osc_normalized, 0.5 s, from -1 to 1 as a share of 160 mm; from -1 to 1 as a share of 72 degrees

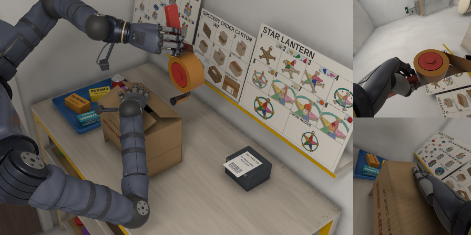R 502 129 1000, 17 31 -93, 45 82 36, 30, tips 55 105 73, 26 142 99, 5 157 96, -17 145 97, -40 123 85. L 568 -74 1358, 94 3 -34, -10 98 -18, 16, tips 16 -29 124, 23 -60 125, 4 -60 124, -12 -59 122, -27 -58 109. Base. Camera 28 -1054 1993, 38 69 -62, 88 -48 0

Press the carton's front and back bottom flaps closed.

[0.003, -0.007, -0.055, -0.012, 0.008, 0.002, 0.40, 0.006, -0.004, 0.001, 0.007, 0.002, -0.016, 0.001, -0.016, 0.025, 0.000, 0.000, 0.000, 0.000, 0.000, 0.000, 0.000, 0.000, 0.000, 0.000, 0.000, 0.000, 0.98, 0.000, 0.000, 0.000, 0.000, 0.000, 0.000, 0.000, 0.000, 0.000, 0.000, 0.000, 0.000, 0.000, 0.000, 0.000, 0.000, 0.000, 0.000]
